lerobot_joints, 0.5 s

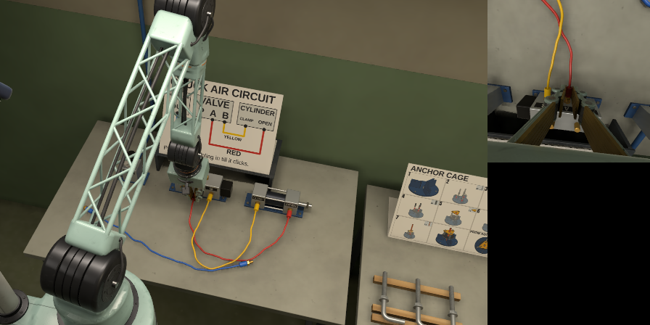R joints 8 55 136 -5 -24 -4, 613 -74 61, 23 0 -97, 0 100 0, 15. Torso joints 347. Base. Camera -427 -402 1563, 63 9 -77, 21 -98 5
{"j1.pos": 8.4, "j2.pos": 55.0, "j3.pos": 136.0, "j4.pos": -4.7, "j5.pos": -24.1, "j6.pos": -3.8, "grip.pos": 9, "t1.pos": 347.0, "forward.pos": 0.0, "left.pos": 0.0, "turn_left.pos": 0.0}

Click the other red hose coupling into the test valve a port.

{"j1.pos": 8.1, "j2.pos": 54.9, "j3.pos": 134.1, "j4.pos": -5.0, "j5.pos": -22.3, "j6.pos": -3.3, "grip.pos": 0, "t1.pos": 347.0, "forward.pos": 0.0, "left.pos": 0.1, "turn_left.pos": 0.0}
